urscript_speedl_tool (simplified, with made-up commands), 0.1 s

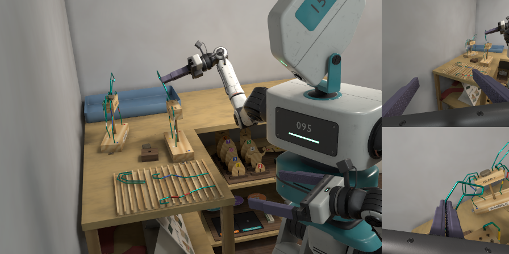R -146 496 1788, -93 28 -22, -1 61 79, 3. L 152 551 942, -74 15 65, 65 -8 76, 128. Base. Camera 1639, -3 37 93, 100 7 0

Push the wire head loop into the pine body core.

right: speedl(in_tool([0.026, 0.116, -0.080, 0.24, 0.40, -0.01]), a=5)
right: rq_move(254)
left: speedl(in_tool([0.000, 0.000, 0.000, 0.00, 0.00, 0.00]), a=5)
left: rq_move(0)
set_base([0.000, 0.000, 0.00])
